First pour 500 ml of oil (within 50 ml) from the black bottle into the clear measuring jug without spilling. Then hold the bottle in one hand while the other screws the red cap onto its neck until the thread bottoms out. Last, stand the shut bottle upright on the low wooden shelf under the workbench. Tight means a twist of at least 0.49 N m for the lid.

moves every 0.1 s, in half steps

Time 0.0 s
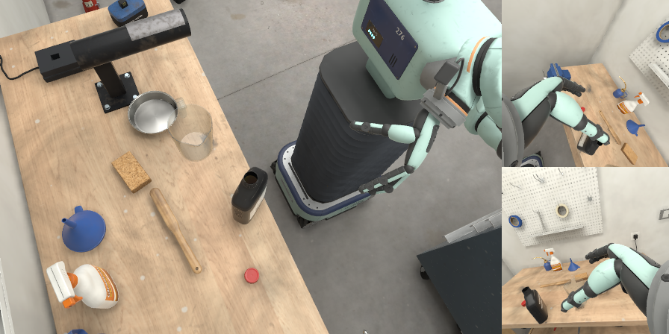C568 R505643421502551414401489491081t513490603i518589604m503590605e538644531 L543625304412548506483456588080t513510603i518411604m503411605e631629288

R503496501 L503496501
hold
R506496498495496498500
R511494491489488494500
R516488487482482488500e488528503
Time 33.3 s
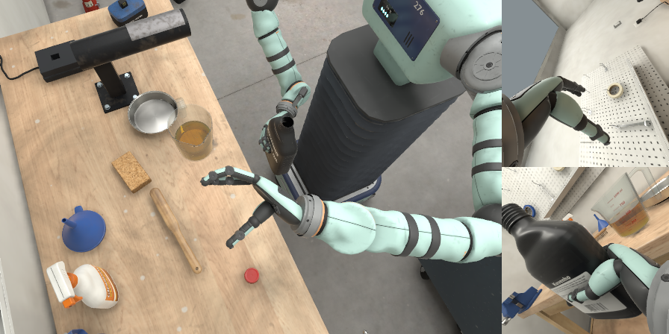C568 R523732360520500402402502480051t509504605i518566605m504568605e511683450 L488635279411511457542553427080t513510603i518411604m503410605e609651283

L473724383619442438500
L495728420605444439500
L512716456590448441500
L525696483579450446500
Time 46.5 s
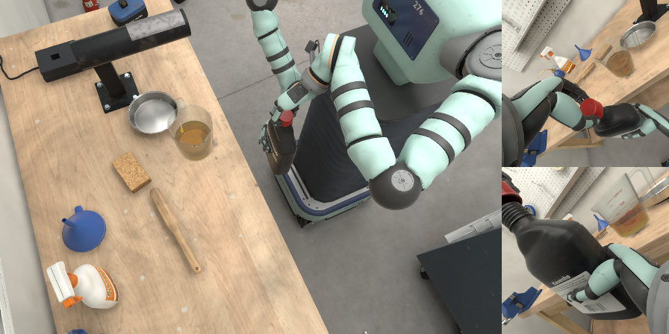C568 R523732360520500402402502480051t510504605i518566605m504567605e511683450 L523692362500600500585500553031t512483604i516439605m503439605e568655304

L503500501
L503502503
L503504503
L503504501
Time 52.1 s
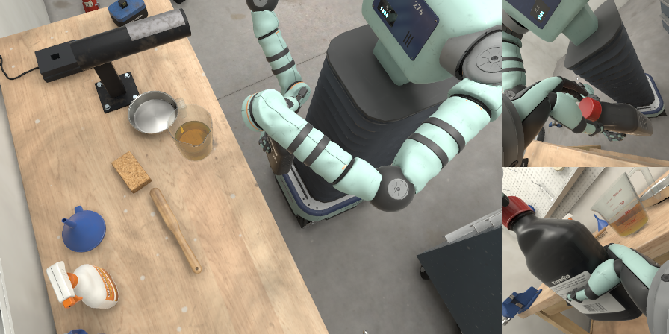C568 R523732360520500402402502480051t511504605i518566605m504567605e511683450 L524699360500600500443500418057t512495604i518425605m503426605e570664306

Li500502500
hold
hold
hold
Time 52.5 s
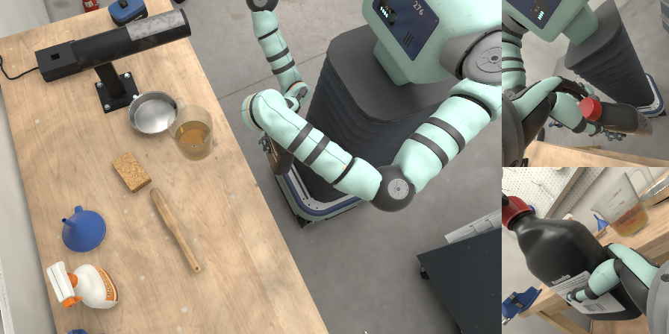C568 R523732360520500402402502480051t511504605i518566605m504567605e511683450 L524699360500600500443500418057t513496604i518426605m503426605e570664306

hold
hold
hold
L502498504497500499500
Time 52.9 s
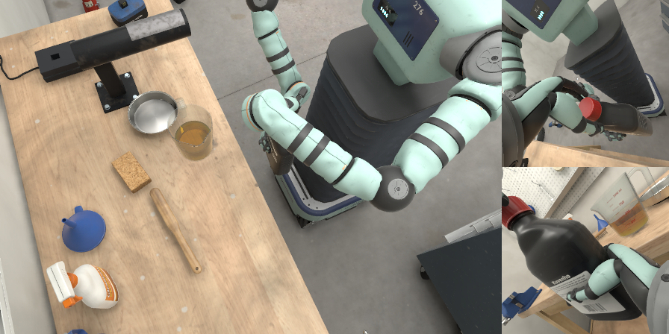C568 R523732360520500402402502480051t511504605i518566605m504567605e511683450 L524699360500600500443500418057t513496604i518426605m503426605e570664306

L500500506495492498500
L500500506496456500500e521518487
L501498502497418503500
L504496498499402503500
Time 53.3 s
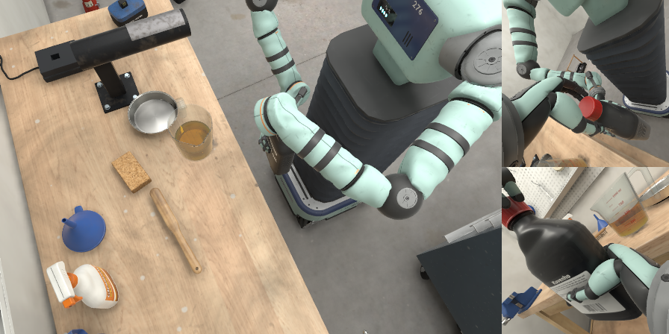C568 R523732360520500402402502480051t511504605i518566605m504567605e511683450 L524699361501600497473497404057t513496604i518426605m503426605e575667302

L504496498501400502500e563522463
L503498501500400504500
L501498502500398504500
L502496504500398504500e535504481
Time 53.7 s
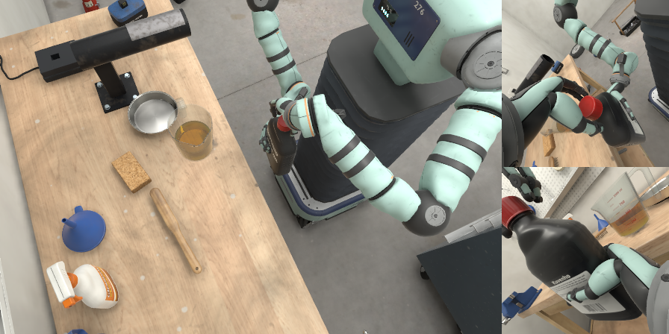C568 R524732360520500402402502480051t511504605i518566605m504567605e511683450 L524699361502600497557496418056t513496604i518426605m503426605e587669295

L502496504500400504500
L502496504500400504500
L503496503500400504500e477502512
L501496502500398504500
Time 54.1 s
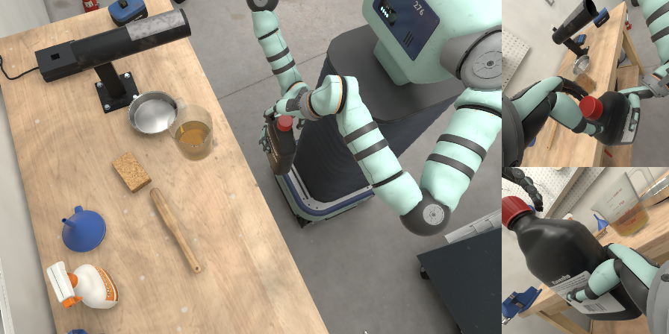C568 R524732360520500402402502480051t511504605i518566605m504567605e511683450 L524699361502600498598498481056t513495604i518426605m503426605e587669295

L501498502499398503500
L502496504497398503500
L500494504495406504500
L499494503497442503500
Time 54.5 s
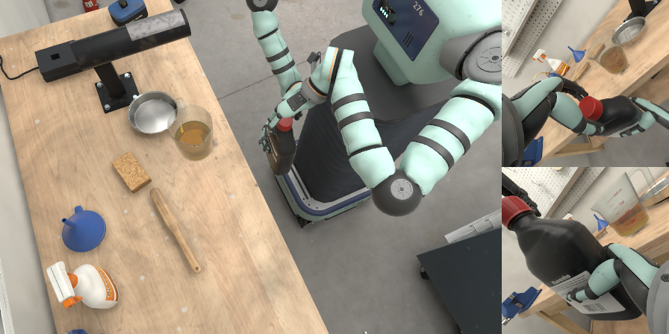C568 R523732360520500402402502480051t511504605i518566605m504567605e511683450 L524699361500600498587500550056t513495605i518426605m503426605e571662303

L501494502
hold
L504496498498500501500
hold
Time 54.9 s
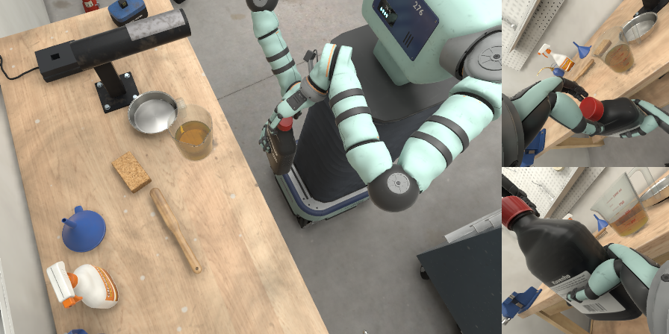C568 R523732360520500402402502480051t511504605i518566605m504567605e511683450 L524699361500600498585501553056t513495604i518426605m503426605e569659304

hold
L502494506499500498500t500497500i500503500m500503500
L502492510t500495500i500505500m500505500
Lt500495500i500505500m500505500
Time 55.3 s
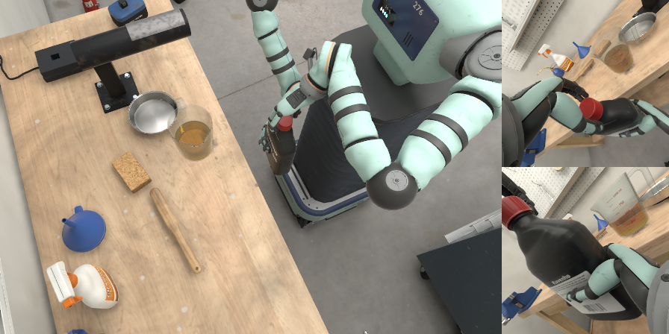C568 R523732360520500402402502480051t511504605i518566605m504567605e511683450 L524698362501600497585501553050t513492605i517430605m503429605e568658305

L503496503498500501500t500495500i500505500m500505500
Lt500496500i500505500m500505500
Lt500496500i500505500m500505500
L503498501t500496500i500505500m500505500
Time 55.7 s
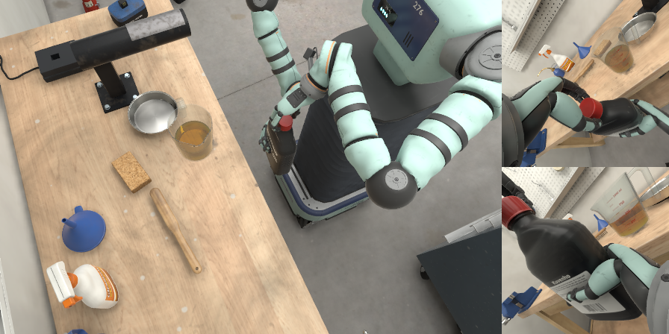C568 R523732360520500402402502480051t511504605i518566605m504567605e511683450 L524698362501600497585501553039t513488605i517436605m503435605e568658305

Lt500496500i500505500m500505500
Lt500496500i500505500m500505500
Lt499500500i501500500m500501500
Lt501484497i500509498m500505498
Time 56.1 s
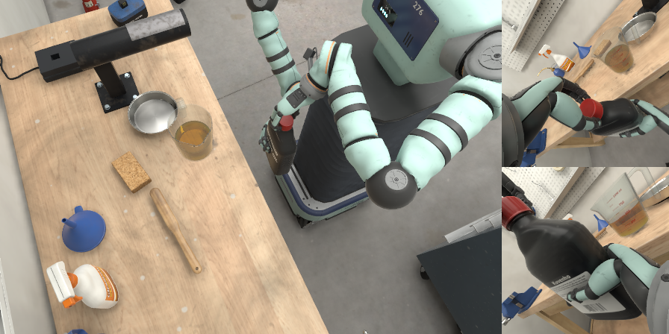C568 R523732360520500402402502480051t511504605i518566605m504567605e511683450 L524698362501600497585501553035t513486605i518438605m503438606e568658305

Lt503469490i499519494m500510496
Lt505459482i499526490m501514494
Lt504461483m501514495
Lt505460482i499528489m501516494
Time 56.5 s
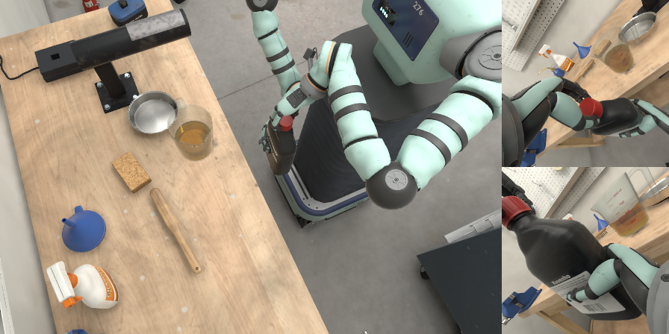C568 R523732360520500402402502480051t511504605i518566605m504567605e511683450 L524699362501600497585501553031t513482604i519439605m503439605e568658305

hold
Li500528490
hold
L503496501500504500500e506514500
